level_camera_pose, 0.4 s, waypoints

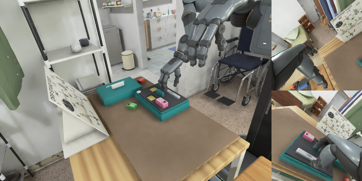R 125 401 701, -7 100 -3, -91 -7 -42, 43, tips 17 17 124, 26 77 125, 6 77 125, -13 40 66. L 165 143 399, 0 100 0, 86 0 51, 96, tips 17 13 122, 29 -106 123, 6 -107 125, -18 -107 121. Camera 1330, -6 50 86, 99 13 0
R531600425493600497409493458043t500500500i500500500m500500500r500500500 L541536350500600500586500551096t500500500i500500500m500500500r500500500

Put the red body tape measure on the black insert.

R518598448494600500400494502063t500490500i501510500m500510500
